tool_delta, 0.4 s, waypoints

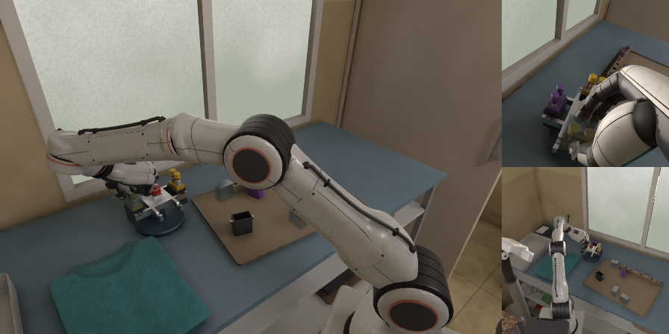R -341 551 765, -23 93 29, 74 -3 67, 30, tips 22 41 176, 34 92 178, 9 92 177, -14 61 79, -31 59 72. Base. Camera 709, 1 52 85, 100 -1 0

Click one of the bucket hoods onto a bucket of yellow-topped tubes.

R499501501500500500501t500499500i500502500m500501500r500500500l501500501 B500500500
